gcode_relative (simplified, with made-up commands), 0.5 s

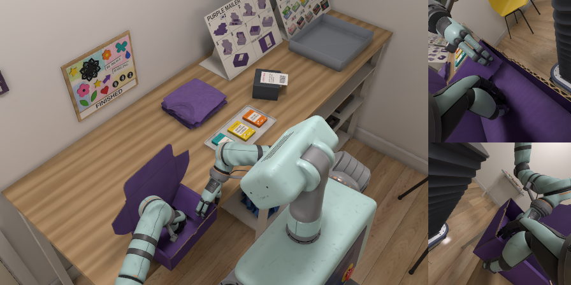R 386 -112 849, 0 8 -100, 0 100 8, 54, tips 13 6 104, 18 73 106, 4 73 105. L 424 9 816, 3 19 -98, -8 98 18, 8, tips 13 -30 104, 18 -53 104, 4 -48 105. Base. Camera -118 451 1974, 45 -52 -73, -76 -65 0

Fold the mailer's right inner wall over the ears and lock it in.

T1 G91 G1 X-0.3 Y-3.8 Z-7.6 A0.8 B-0.1 C0.0 S48.4
T1 M100 (thumb) -0.1 5.9 0.0
T1 M100 (index) 0.1 1.2 -0.1
T1 M100 (middle) 0.2 1.9 0.0
T2 G91 G1 X0.0 Y0.0 Z0.0 A0.0 B0.0 C0.0 S11.6
T2 M100 (index) 0.5 3.0 0.3
